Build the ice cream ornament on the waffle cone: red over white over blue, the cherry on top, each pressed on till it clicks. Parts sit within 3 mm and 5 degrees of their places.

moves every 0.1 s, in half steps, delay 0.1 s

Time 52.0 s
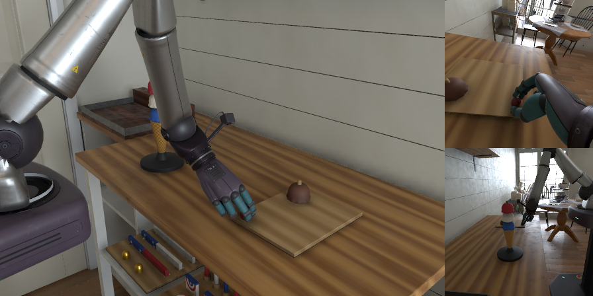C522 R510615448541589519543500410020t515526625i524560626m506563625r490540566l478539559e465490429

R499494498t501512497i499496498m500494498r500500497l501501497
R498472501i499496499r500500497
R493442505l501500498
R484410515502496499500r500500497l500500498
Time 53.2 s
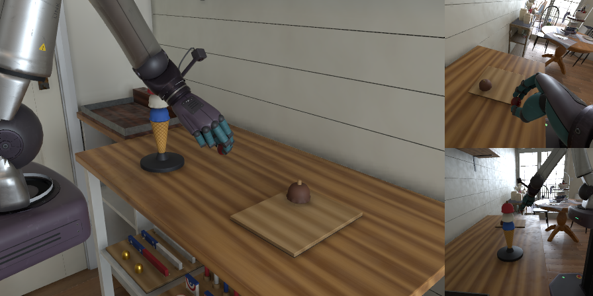C522 R496579464536589527561500420018t514528624i524560625m506562626r490541557l478541552e438472415

R418404582500464500500t501512497i500495499m500493497r500502499
R413408582500462500500t501510498i500496499m500494498
R412412584502462499500
R410416585503462501500m500494498
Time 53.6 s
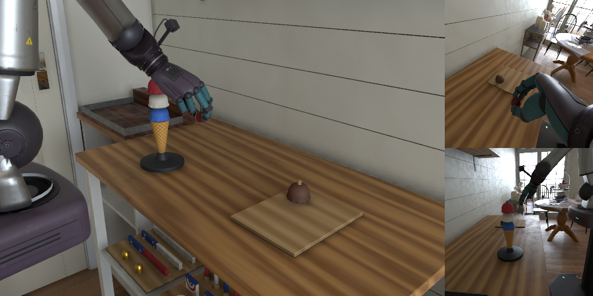C522 R484565477531589534575499433018t515527624i524559625m506562626r490543556l478542551e427468410

R408418586503462501500
R408424590501464502500
R409430594500466500500
R410440602500466500500
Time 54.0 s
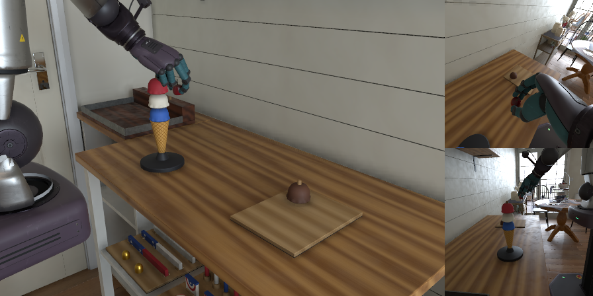C522 R469552491523589539586500449018t515527624i524559625m506562626r490543556l478542551e420466406

R412452608500468500500e536508540
R419466609500472500500e549514556
R427478606500476500500e554520570
R441490593502482499500t501512497e549522574
